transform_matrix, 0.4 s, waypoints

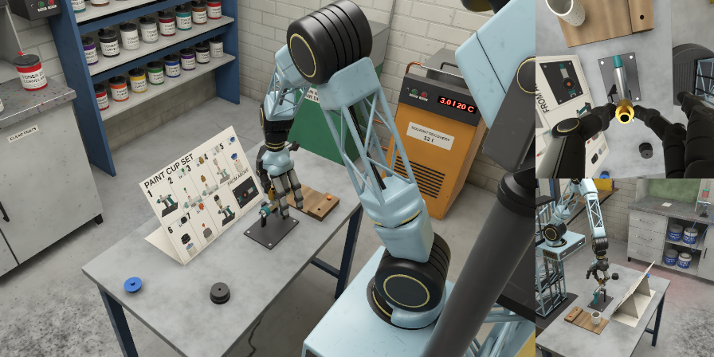R 568 -169 185, 0 0 -100, -98 21 0, 23, tips 0 -24 176, 30 94 176, 0 22 177, -30 98 175. Base. Camera -54 656 1064, 48 -62 -62, -78 -63 2
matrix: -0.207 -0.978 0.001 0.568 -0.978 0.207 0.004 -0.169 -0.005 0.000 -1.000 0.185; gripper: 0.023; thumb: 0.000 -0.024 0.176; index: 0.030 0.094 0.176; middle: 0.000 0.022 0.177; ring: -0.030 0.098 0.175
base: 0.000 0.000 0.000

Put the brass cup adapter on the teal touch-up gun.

matrix: -0.071 -0.997 0.000 0.568 -0.997 0.071 0.004 -0.169 -0.004 0.001 -1.000 0.183; gripper: 0.025; thumb: 0.000 -0.025 0.176; middle: 0.000 0.023 0.177
